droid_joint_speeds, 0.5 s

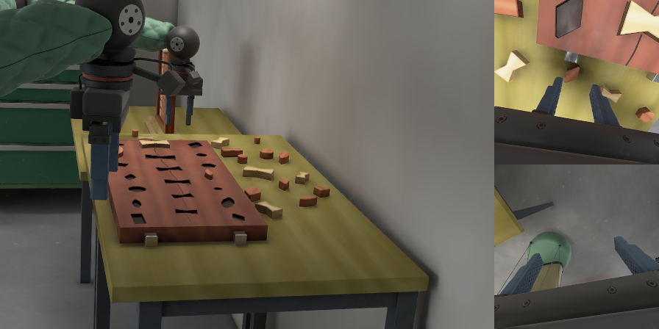R joints 97 88 -78 132 -77 104 -135, 493 -463 234, 0 0 -100, 0 -100 0, 110. L joints 84 93 -90 113 89 -85 -58, 562 647 43, -1 -1 -100, -98 -20 1, 43. Torso joints 624. Base. Camera 605 -1499 568, 7 96 -28, 100 -5 8

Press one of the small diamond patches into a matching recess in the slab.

[0.00, 0.00, 0.00, 0.00, 0.00, 0.00, 0.00, 0.00, -0.02, -0.01, -0.01, -0.02, -0.02, 0.02, -0.04, 0.61, 0.000, 0.000, 0.000, 0.000]
